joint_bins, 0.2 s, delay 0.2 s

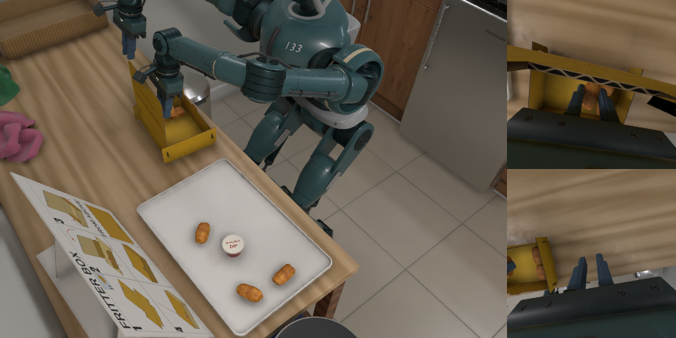R joints 109 68 -84 113 -84 101 -135, 427 -319 979, 22 -3 -98, 0 -100 3, 18. L joints 114 -2 -101 82 -76 80 -103, 444 -97 922, 20 -2 -98, -9 -100 0, 26. Torso joints 261. Base. Camera 841 818 1777, -41 -52 -75, -80 60 1

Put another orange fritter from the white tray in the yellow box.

128 128 128 128 128 128 128 42 121 126 122 127 122 122 129 61 128 128 128 128
